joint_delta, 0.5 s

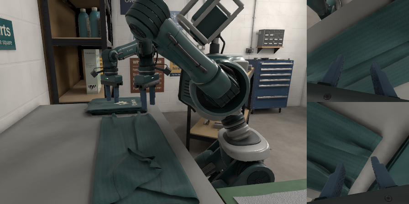R joints 123 22 -121 89 -58 76 0, 483 -99 915, -1 -1 -100, 81 -58 0, 48. L joints 134 27 -109 125 -53 71 57, 289 63 939, -4 -3 -100, 47 88 -4, 48. Torso joints 260. Base. Camera 203 878 1153, 8 -97 -24, -100 -8 0

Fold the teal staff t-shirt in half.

R485467470444514483649500 L499305499376534440712500 B500500500
